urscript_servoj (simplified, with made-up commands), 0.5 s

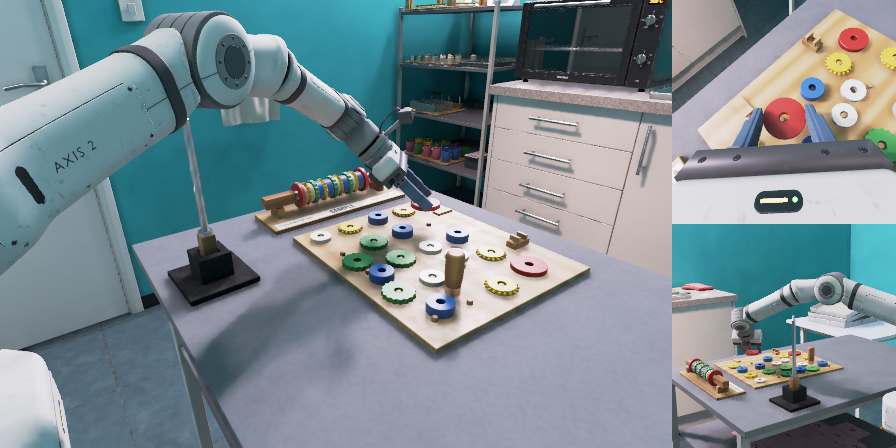R joints -27 66 49 -51 59 -82, 823 228 73, 51 -49 -71, -70 -71 0, 55. Torso joints 443. Base. Camera 227 -328 389, 51 75 -42, 81 -58 -4
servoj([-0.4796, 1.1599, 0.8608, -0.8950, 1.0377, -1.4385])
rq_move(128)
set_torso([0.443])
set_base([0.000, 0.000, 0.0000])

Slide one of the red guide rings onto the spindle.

servoj([-0.5660, 0.9028, 1.1116, -0.8586, 1.1842, -1.3174])
rq_move(151)
set_base([0.000, 0.000, 0.0001])
